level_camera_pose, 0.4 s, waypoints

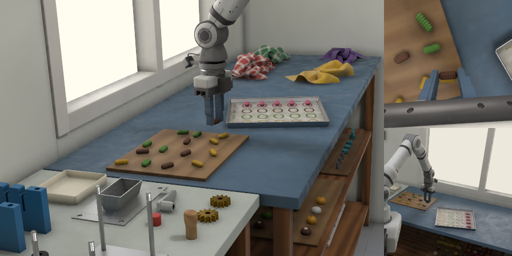R 41 433 1522, 0 100 0, 61 0 79, 32. Base. Camera 490, -1 29 96, 100 5 0
R510608631500600500561500579032 B500500500

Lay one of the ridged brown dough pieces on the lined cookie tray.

R542605656500600500541500591031
